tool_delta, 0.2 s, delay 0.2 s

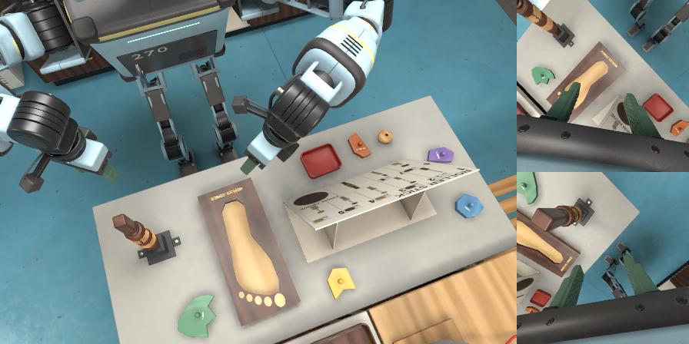R -332 688 273, 0 100 1, -96 -1 29, 60. L -3 686 305, -32 95 2, 58 18 79, 66. Base. Camera 1052, 0 93 37, 100 0 0

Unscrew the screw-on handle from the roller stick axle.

R523479506500501534500 L498488518514512471500 B500500500
